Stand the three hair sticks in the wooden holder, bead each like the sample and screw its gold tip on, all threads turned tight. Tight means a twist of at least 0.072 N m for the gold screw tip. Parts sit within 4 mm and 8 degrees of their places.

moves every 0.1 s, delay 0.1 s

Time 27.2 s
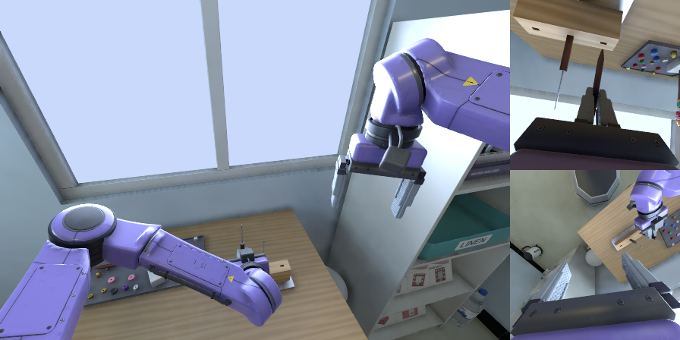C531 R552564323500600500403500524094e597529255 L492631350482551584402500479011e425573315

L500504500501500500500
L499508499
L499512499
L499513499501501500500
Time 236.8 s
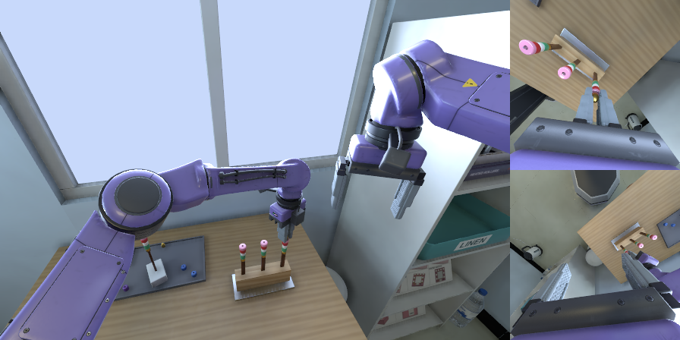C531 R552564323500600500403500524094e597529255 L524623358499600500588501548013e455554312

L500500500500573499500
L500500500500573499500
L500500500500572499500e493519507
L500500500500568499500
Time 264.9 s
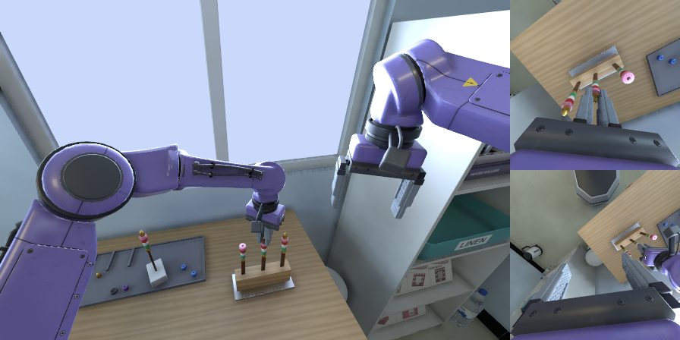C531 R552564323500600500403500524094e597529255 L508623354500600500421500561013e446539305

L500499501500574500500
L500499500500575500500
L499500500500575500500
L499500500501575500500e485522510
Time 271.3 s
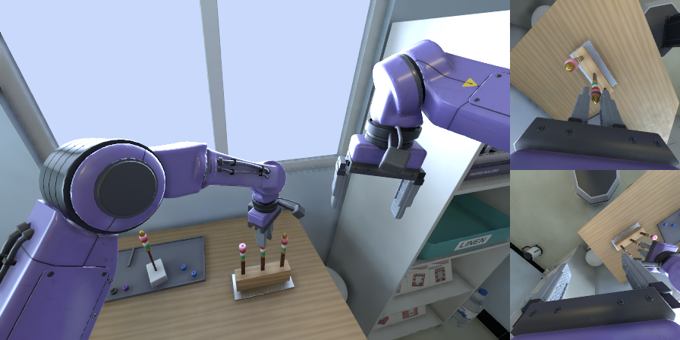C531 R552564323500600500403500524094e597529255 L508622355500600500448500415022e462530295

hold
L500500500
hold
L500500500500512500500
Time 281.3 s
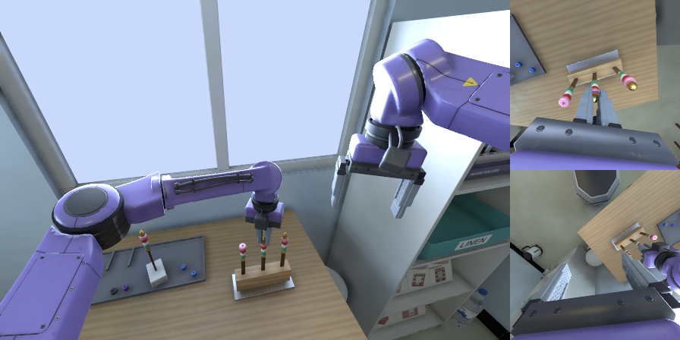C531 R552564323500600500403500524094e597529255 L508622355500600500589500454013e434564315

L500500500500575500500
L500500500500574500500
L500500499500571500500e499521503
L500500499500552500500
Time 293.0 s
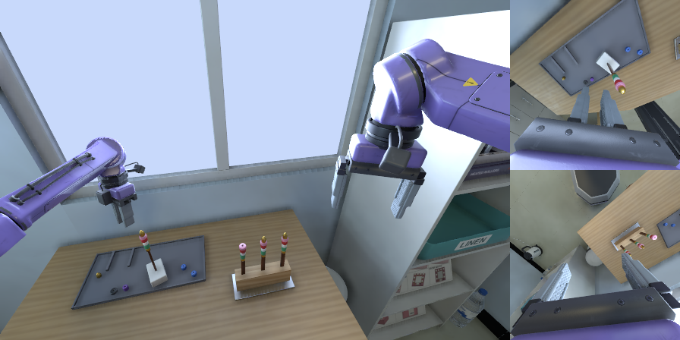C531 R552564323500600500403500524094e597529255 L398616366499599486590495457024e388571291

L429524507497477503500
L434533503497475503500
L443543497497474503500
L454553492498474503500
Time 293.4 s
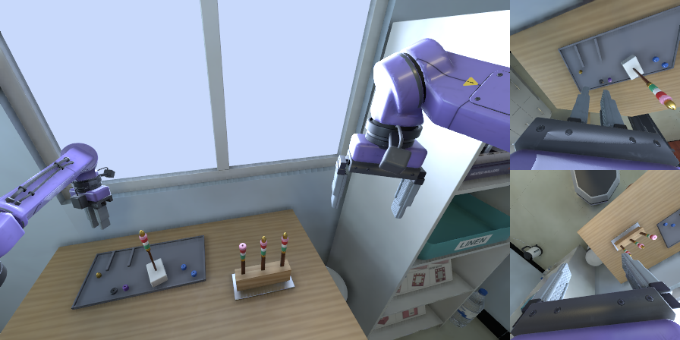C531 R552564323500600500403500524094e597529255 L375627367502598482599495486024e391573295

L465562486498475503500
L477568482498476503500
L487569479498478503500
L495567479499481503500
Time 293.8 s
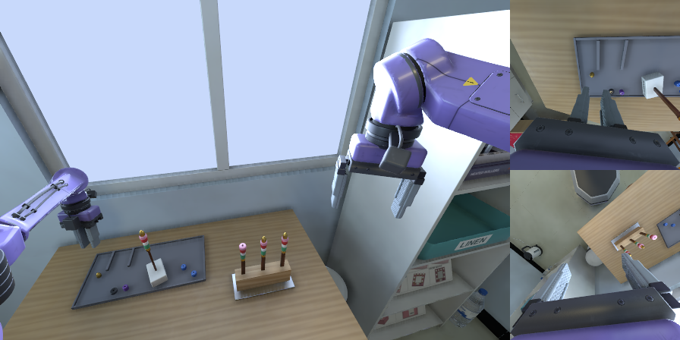C531 R552564323500600500403500524094e597529255 L368645363504598480600498509024e390580294

L499558483499486502500e493520490
L501544488500491501500e496515495
L501528494e499511498
hold
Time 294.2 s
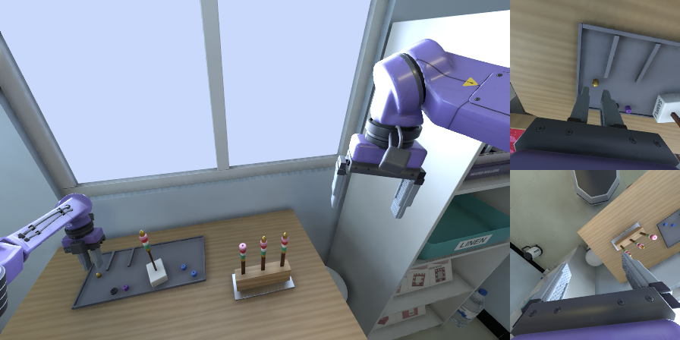C531 R552564323500600500403500524094e597529255 L367662358505598480598500522024e388585292

L501506499
L501501500500500500500
hold
hold
L500504498
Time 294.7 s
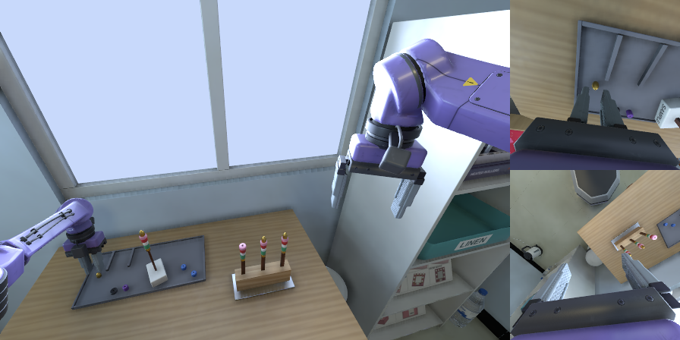C531 R552564323500600500403500524094e597529255 L367663358505598480597500522024e388585292

L501510497
L501516496500499500500
L501520497
L500518498
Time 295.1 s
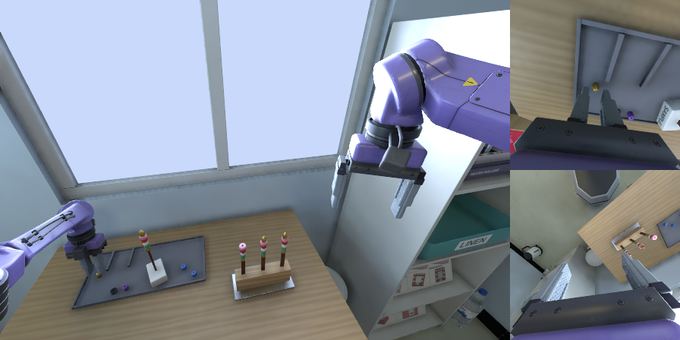C531 R552564323500600500403500524094e597529255 L368666357505598480597500523024e388586292

L500513499
L500507500
L500504500
hold
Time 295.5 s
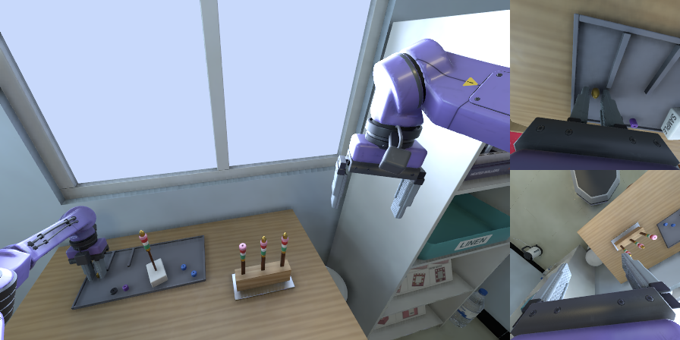C531 R552564323500600500403500524094e597529255 L368670357505598480597500523024e389588293

hold
hold
L500500500500500500477
hold
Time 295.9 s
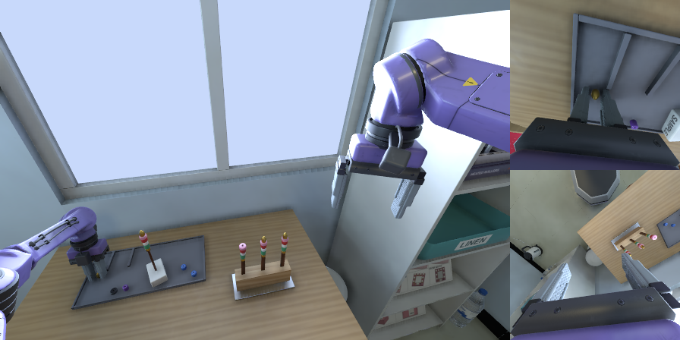C531 R552564323500600500403500524094e597529255 L368671357505598480597500523019e389588293

hold
hold
L500498500
L500493500
L501484500
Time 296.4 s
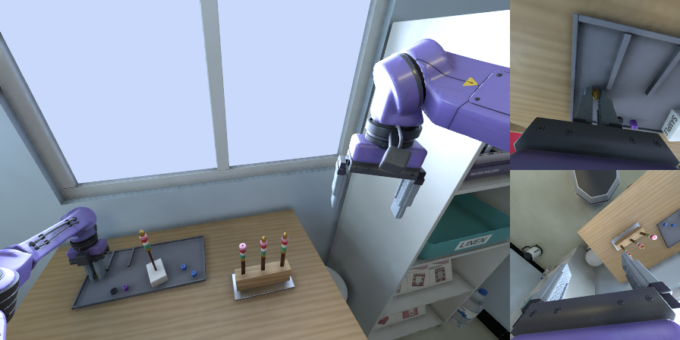C531 R552564323500600500403500524094e597529255 L368670357505598480597500523014e389588293

L505469503
L511455508
L520445515
L528440521
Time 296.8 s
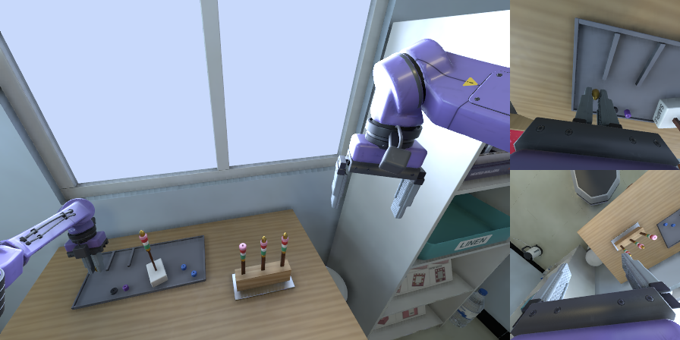C531 R552564323500600500403500524094e597529255 L370658359505598480597500523014e387583291

L534439525
L538438526499500500500
L541439525e518482518
L544440521e517482515
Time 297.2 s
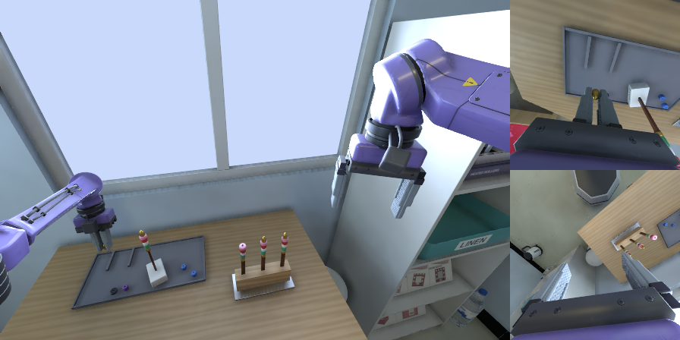C531 R552564323500600500403500524094e597529255 L381639367505598480597500523014e391577295

L549443516e515482514
L554446511
L559453502
L563460493
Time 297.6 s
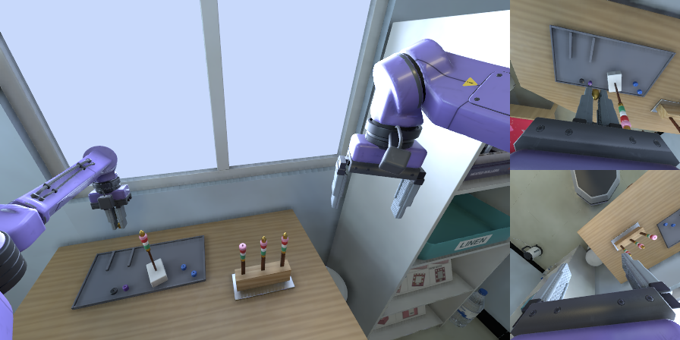C531 R552564323500600500403500524094e597529255 L398622371505598480597500523014e395571298

L567470484
L570479477
L572486474e496492494
L573491474e501494500
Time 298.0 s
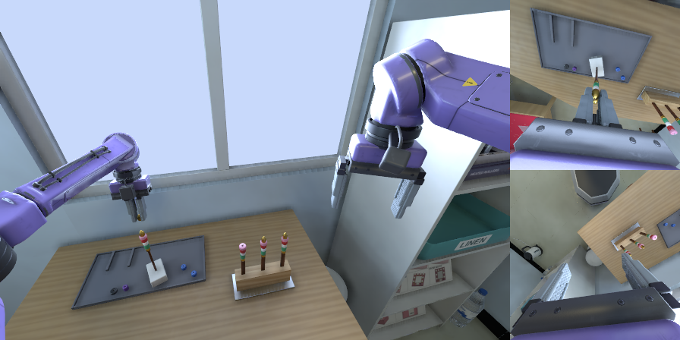C531 R552564323500600500403500524094e597529255 L419613366504598480597501523014e394566296

L574494477
L575496479
L576498481
L577499482
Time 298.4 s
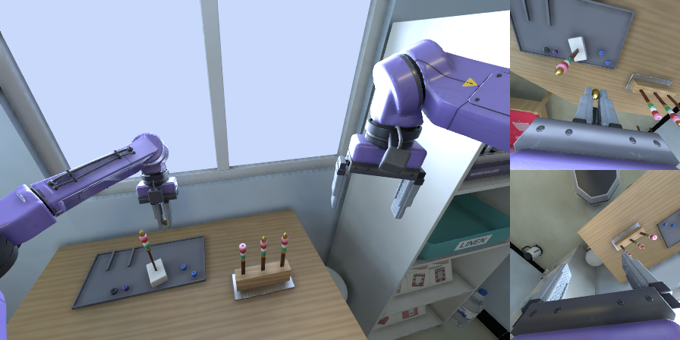C531 R552564323500600500403500524094e597529255 L442612359504598480597501523014e397564298

L577500484e528492519
L577501485e532493520
L577502486e536494521
L577502486e540494521
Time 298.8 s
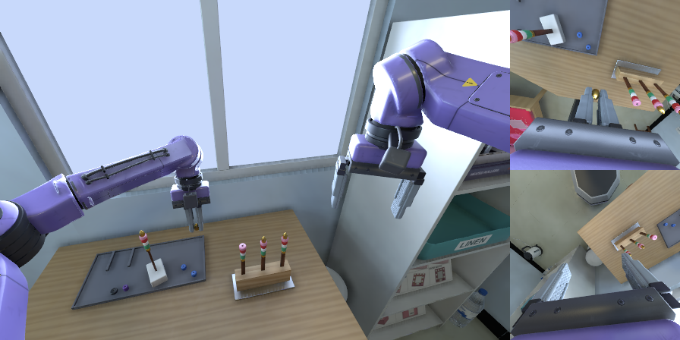C531 R552564323500600500403500524094e597529255 L469612354504598479597501523014e406561305

L574502487
L567503488
L550508491
L532512495
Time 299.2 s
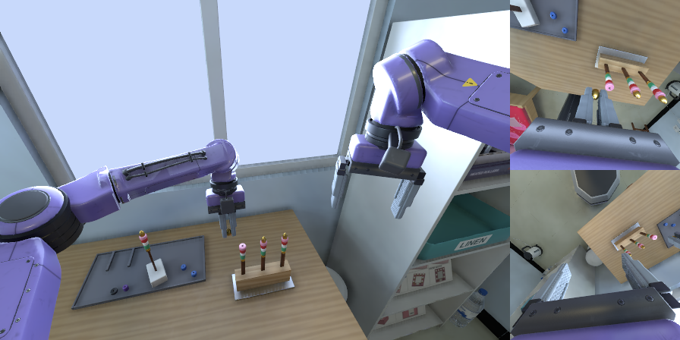C531 R552564323500600500403500524094e597529255 L488613351504598479597501523014e419559310

L515511498
hold
hold
hold
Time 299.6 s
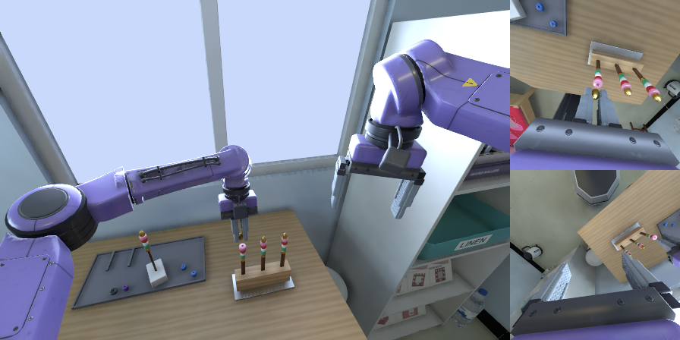C531 R552564323500600500403500524094e597529255 L492616350505598479597500524014e422560311

hold
L502504499
L503509499
L504513499
L503514499
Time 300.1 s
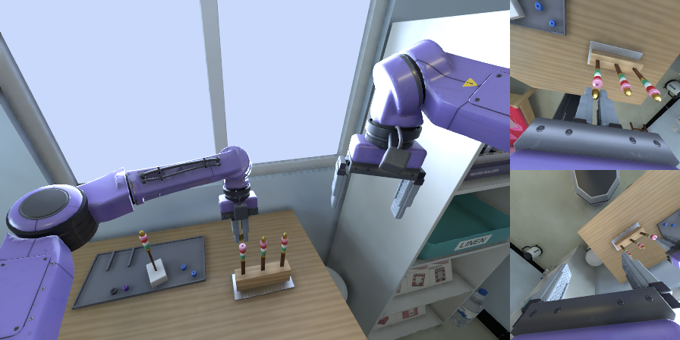C531 R552564323500600500403500524094e597529255 L492617350505598479597500523014e422561312

L502512500
L501509500
L500507500
L500505500
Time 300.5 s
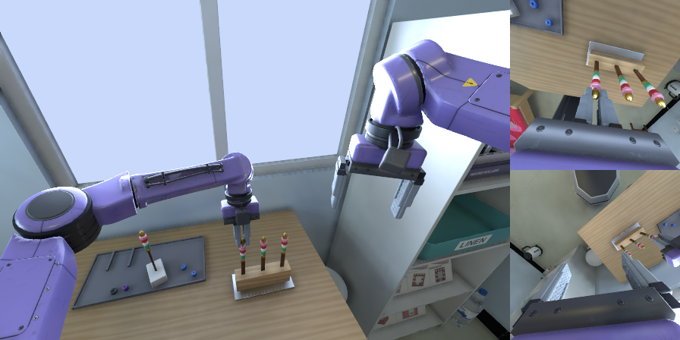C531 R552564323500600500403500524094e597529255 L493621350505598479597500523014e422562312

L500504500
L500503500
hold
hold
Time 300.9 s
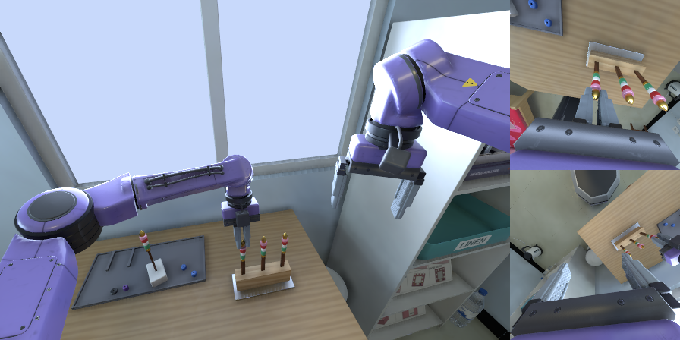C531 R552564323500600500403500524094e597529255 L493622350505598480597500523014e422562312

L500502500500500499500
hold
hold
hold
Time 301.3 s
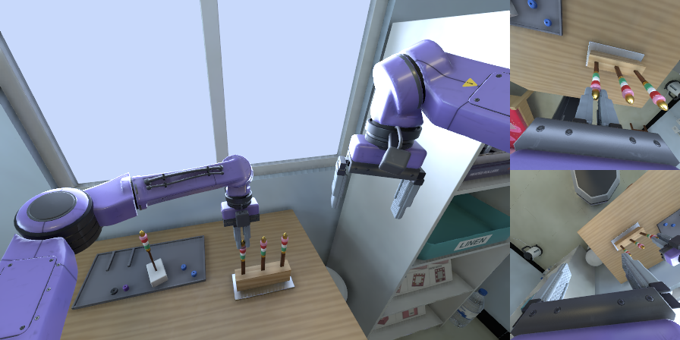C531 R552564323500600500403500524094e597529255 L493622350505598480597500523014e422562312

L500502500500500500511
hold
hold
hold
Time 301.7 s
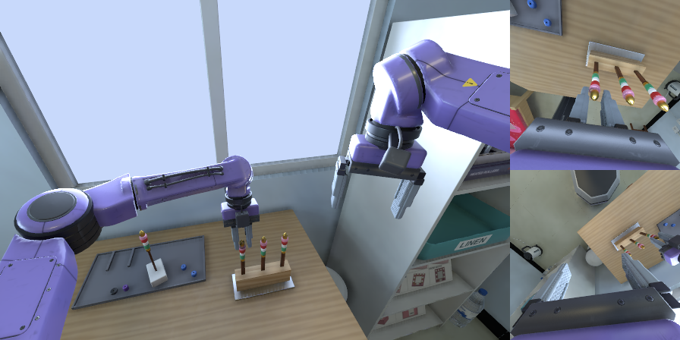C531 R552564323500600500403500524094e597529255 L493622350505598479597500523025e422562312

L500499500501500500500
L500500500503500500500
L500500500505500501500
L500500501507500501500
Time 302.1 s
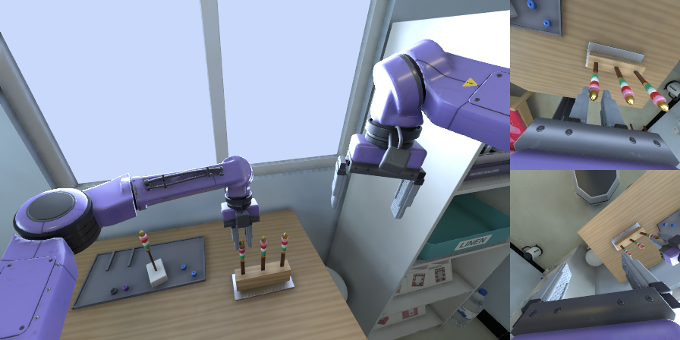C531 R552564323500600500403500524094e597529255 L493622350505598482597500523025e421562312

L500500501508500502500
L500500501508500502500e495500498
L500500501509500502500
L500500502509500502500
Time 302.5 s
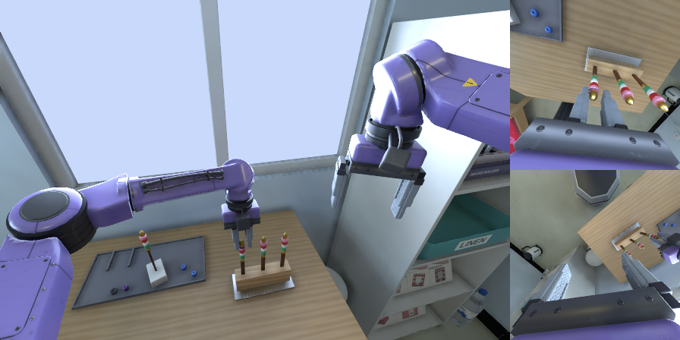C531 R552564323500600500403500524094e597529255 L493622350503599490597500523025e420562311

L500500502508500502500
L500500501507500502500
L500500501505489502500
L500500500503468501500
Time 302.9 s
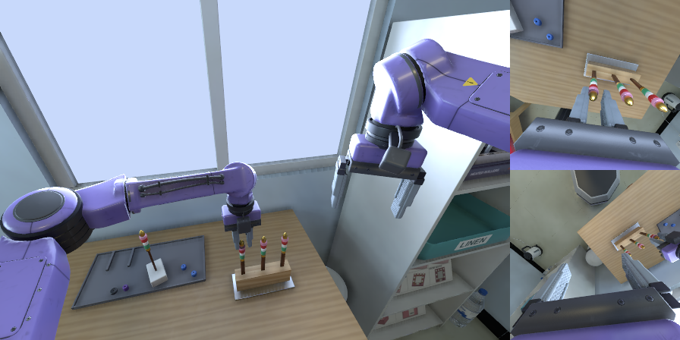C531 R552564323500600500403500524094e597529255 L493622351501600499597500525025e419561311

L500500500501449501500e503486497
L500500500500436500500
L500500500500432500500
L500500500500430500500e507481495
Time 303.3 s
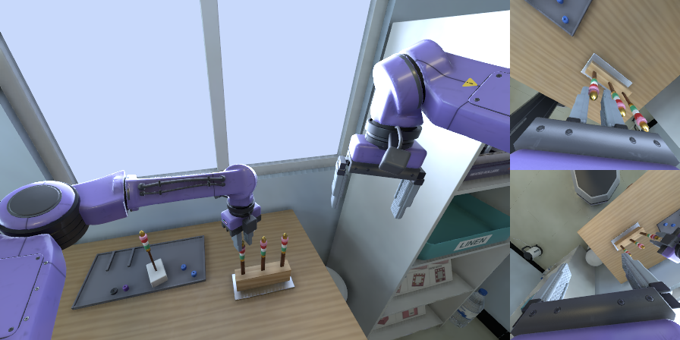C531 R552564323500600500403500524094e597529255 L493623351500600500566500576025e420556310

L500499500499430500500
L500499500499430500500
L500499500499429500500e509479493
L500500500500429500500
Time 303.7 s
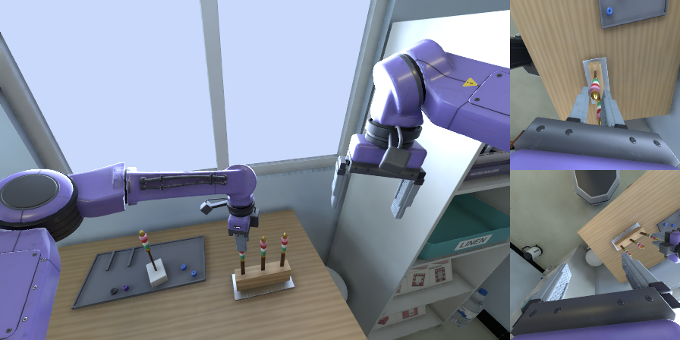C531 R552564323500600500403500524094e597529255 L493623351500600500495500600025e423549308

L500500500500429500500
L500500500500430500500e513479491
L500499500499430500500
L500499500499430500500
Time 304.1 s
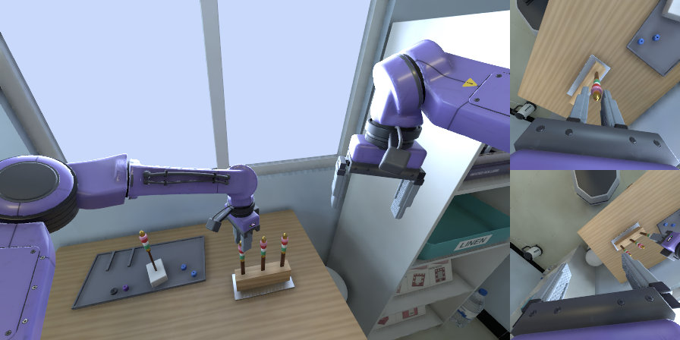C531 R552564323500600500403500524094e597529255 L493623351500600500427500568025e427542305

L500499500499430500500e517479490
L500500500500430500500
L500500500500430500500
L500500499500430500500e522480487
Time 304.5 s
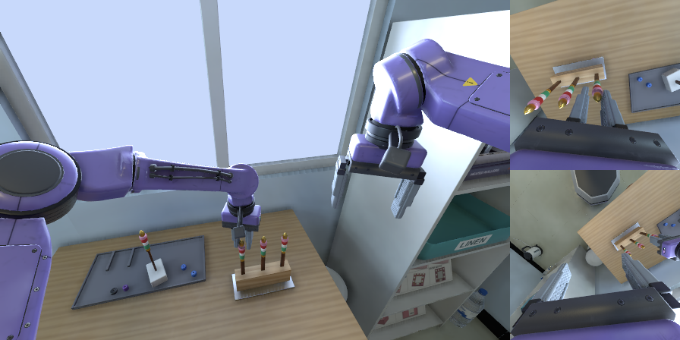C531 R552564323500600500403500524094e597529255 L493623351500600500400500498025e433535301

L500499500500430500500
L500499500500430500500e524483486
L500499500500441500500
L500500500500461500500
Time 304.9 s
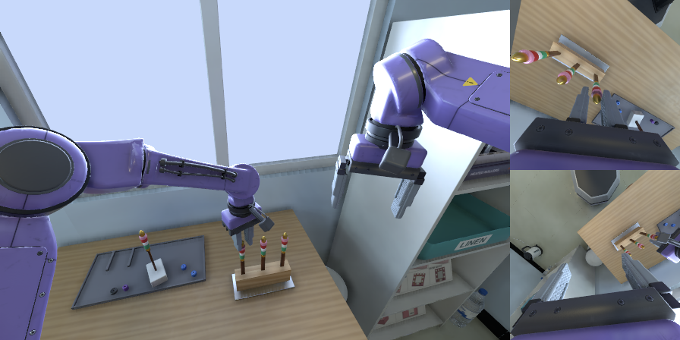C531 R552564323500600500403500524094e597529255 L493622351500600500433500426025e441529297

hold
hold
L500500500500499500475
hold
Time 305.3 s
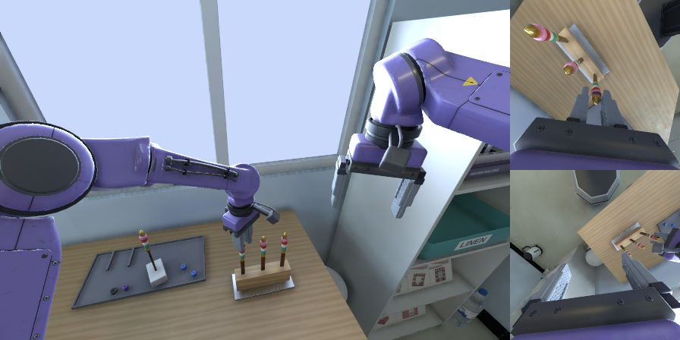C531 R552564323500600500403500524094e597529255 L493622351500600500441500419014e443528296

hold
hold
L500500500500512500500
L500500500500532500500
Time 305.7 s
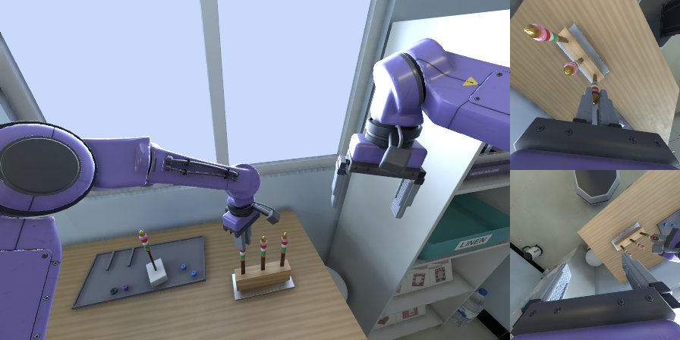C531 R552564323500600500403500524094e597529255 L493622351500600500439500421014e442528296

L499500500500552500500e478514512
L499500500500565500500
L499499500500570500500
L500500500500572499500e474522514
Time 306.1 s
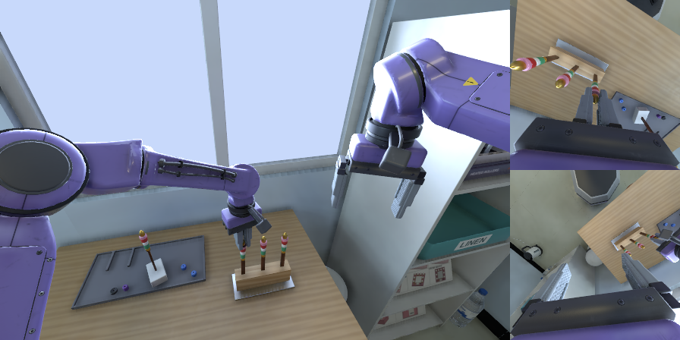C531 R552564323500600500403500524094e597529255 L493622351500600500404500471014e436533300

L500499501501572499500
L500500501501572499500e477524513
L500500501501572499500
L500500500500572500500e482524512
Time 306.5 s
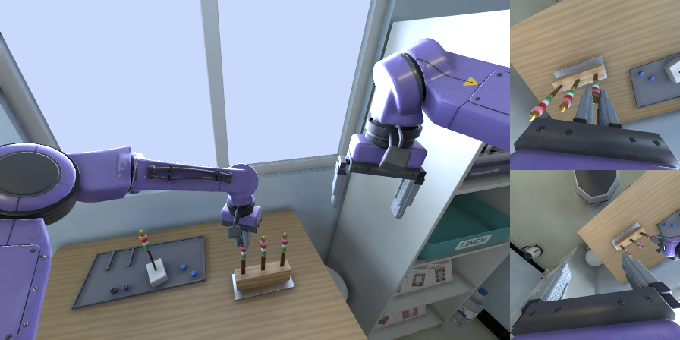C531 R552564323500600500403500524094e597529255 L493622351500600500412500548014e429540304

L500500500500572500500
L501500500500572500500e485524510
L501500500501572500500
L501500500501572500500e488524508
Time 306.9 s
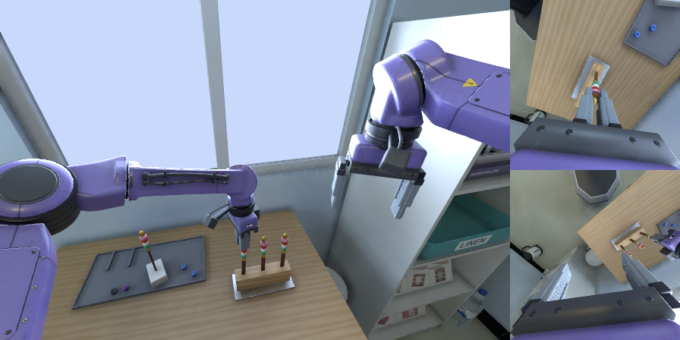C531 R552564323500600500403500524094e597529255 L493623351500600500481500598013e424547307

L500500500500572500500
L500500500500572500500
L500500500500572500500e491522506
L500500500501572500500
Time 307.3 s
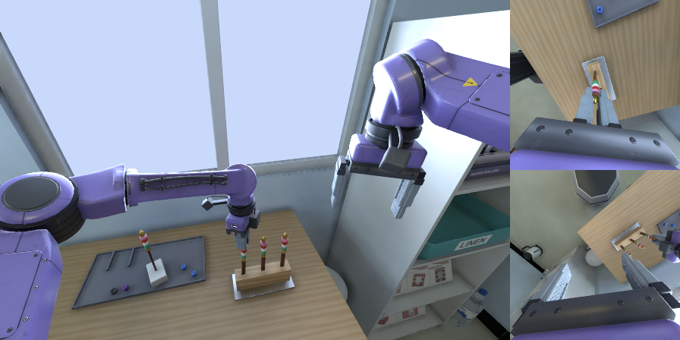C531 R552564323500600500403500524094e597529255 L493623351500600499548501588013e421554309

L500500499501572499500
L500500499501572499500e493520504
L500500499500572499500
L500500500500572500500e495522504
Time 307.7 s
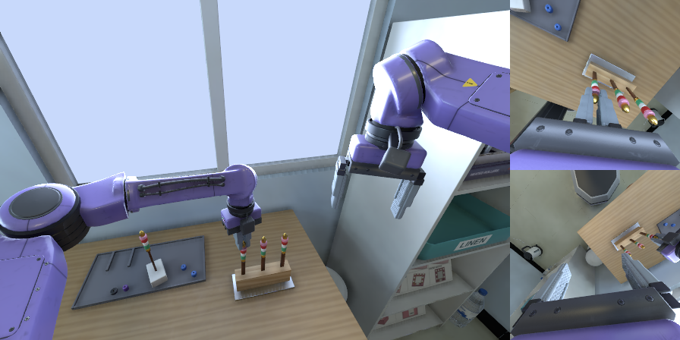C531 R552564323500600500403500524094e597529255 L493623351500600500596500528013e419560311

L500500500501572500500
L500500500501572500500
L500500500501572499500e496522503
L500500499500572500500
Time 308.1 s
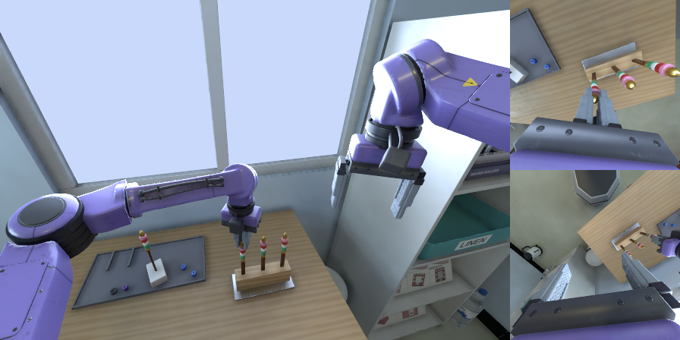C531 R552564323500600500403500524094e597529255 L493622351500600500588500452013e418566312

L500500499500561500500
L500500500500540500500
hold
hold
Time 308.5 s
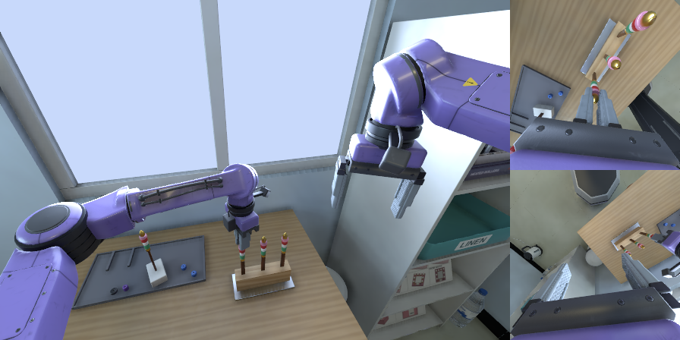C531 R552564323500600500403500524094e597529255 L493622351500600500551500414013e418570312

hold
hold
L501500499500522500500
L501500499500540500500e499513501
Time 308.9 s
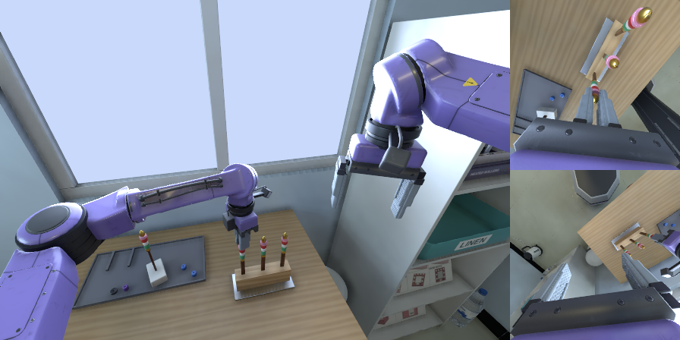C531 R552564323500600500403500524094e597529255 L493622351500600500547500412013e418570312

L500500500500540500500
L500500500500526499500
hold
hold
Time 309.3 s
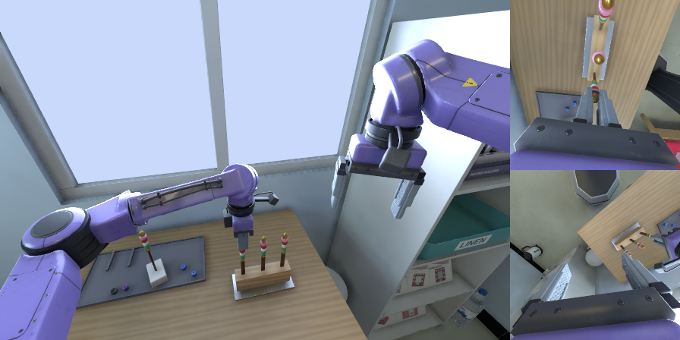C531 R552564323500600500403500524094e597529255 L493623351500600500514500401013e418574313

hold
hold
L500500500500498500510
L500500500500493500509
L500500500500475500500
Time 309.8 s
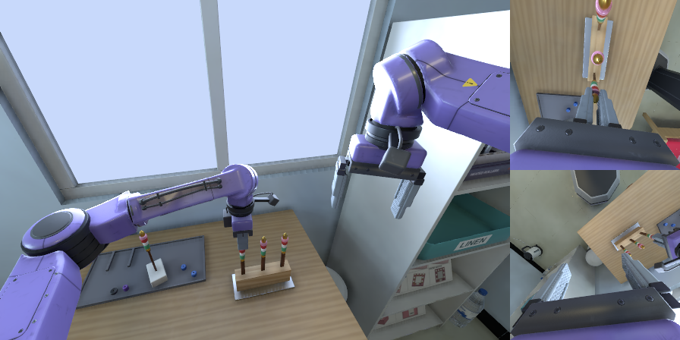C531 R552564323500600500403500524094e597529255 L493623351500600500514500401023e418574313

L500499500500455500500
L500499500500439500500e500484498
L501499499500431500500
L501500499500429500500
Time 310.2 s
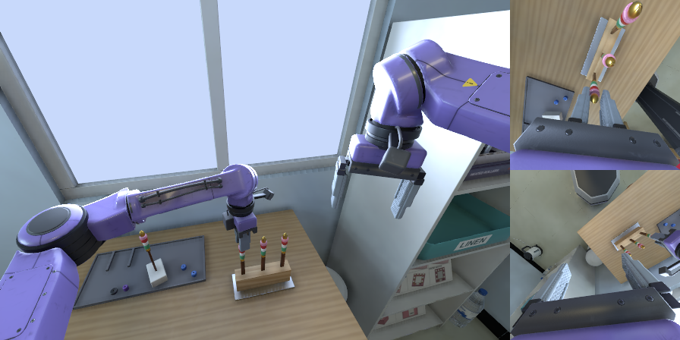C531 R552564323500600500403500524094e597529255 L493623351500600500557500418022e418569312

L500500500500428500500e502481497
L500500500500428500500
L500499500499428500500e503483497
L500499500499428500500
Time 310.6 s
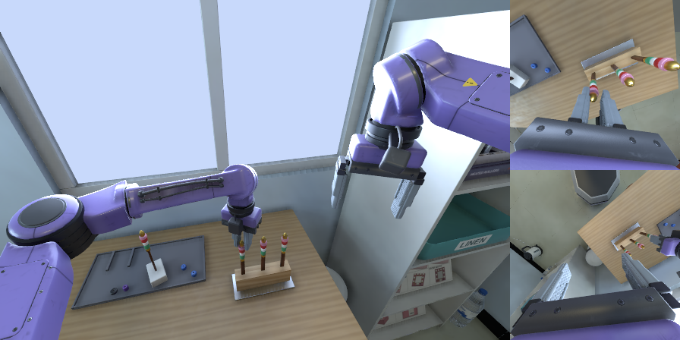C531 R552564323500600500403500524094e597529255 L493623351500600500598500482022e419563311

L500499500500429500500
L500500500500429500500e505481496
L500500500500429500500
L500500500500428500500e505482495
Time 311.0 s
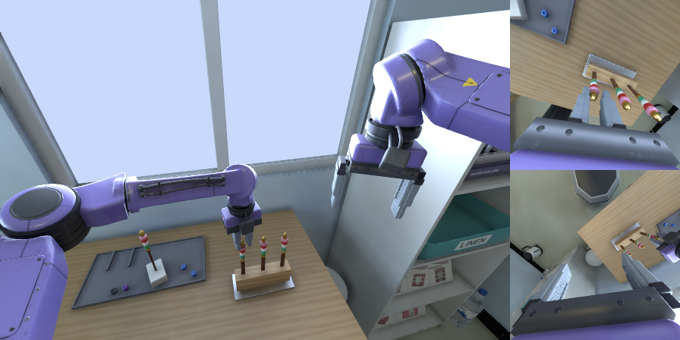C531 R552564323500600500403500524094e597529255 L493623351500600500577500564022e420557310

L500500500499428500500
L500500499499428500500
L500499500499428500500e508479493
L500499500500428500500
